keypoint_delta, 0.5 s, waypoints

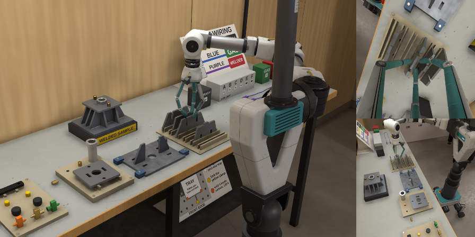R 70 781 1656, 1 100 0, -70 0 71, 26, tips 0 -20 199, 17 9 199, -17 10 199. Base. Camera 868, 1 44 90, 100 -2 0

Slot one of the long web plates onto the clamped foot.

R499515500489499511512499488t500528490i467481486m533481486
